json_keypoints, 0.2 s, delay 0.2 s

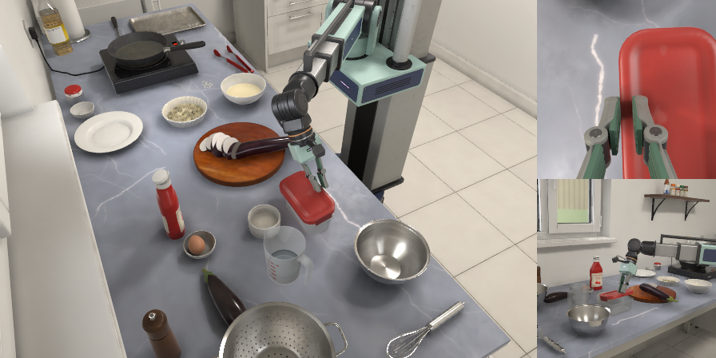R 488 513 120, -15 48 -86, 99 1 -17, 11. Camera 953 1157 922, -31 -64 -71, -89 45 -2
{"arm": {"points": [506.9, 454.8, 223.2, 473.3, 512.5, 122.3, 503.6, 512.9, 117.1]}}

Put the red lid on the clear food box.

{"arm": {"points": [508.0, 454.3, 218.1, 479.9, 512.1, 116.3, 499.6, 512.3, 112.9]}}
